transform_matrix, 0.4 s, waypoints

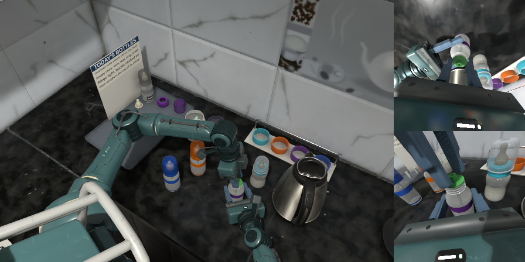R 501 217 69, 25 93 -26, 97 -26 0, 54. L 500 216 129, 16 -20 -97, 73 69 -2, 32. Base. Camera 167 -205 998, 27 58 -77, 89 -45 -2
right matrix: 0.068 0.967 0.247 0.501 0.255 -0.256 0.932 0.217 0.965 0.000 -0.264 0.069; gripper: 0.054
left matrix: -0.669 0.726 0.160 0.500 0.698 0.688 -0.201 0.216 -0.255 -0.023 -0.967 0.129; gripper: 0.032
base: 0.000 0.000 0.000

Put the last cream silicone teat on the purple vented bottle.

right matrix: 0.066 0.967 0.245 0.502 0.255 -0.254 0.933 0.216 0.965 0.001 -0.264 0.069; gripper: 0.046
left matrix: -0.669 0.725 0.160 0.499 0.697 0.688 -0.201 0.218 -0.256 -0.023 -0.966 0.142; gripper: 0.028
